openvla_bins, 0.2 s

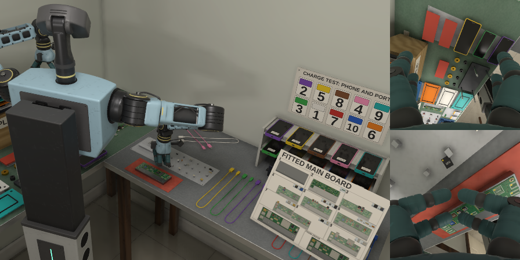R -155 155 1802, -16 85 51, 28 53 -80, 6, tips 19 -12 110, 19 11 109, -19 11 109, -19 -12 110. L -653 -237 1789, -7 84 53, 97 19 -18, 112, tips 19 66 131, 19 -66 131, -19 -66 131, -19 66 131. Base. Camera 1982, 7 -84 -53

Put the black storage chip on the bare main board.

134 129 130 130 105 113 16 128 128 128 128 128 128 128 128 128 128 128 128 128 128 128 128 128 128 255 128 128 128 128 128 128 128 128 128 128 128 128 128 128 128
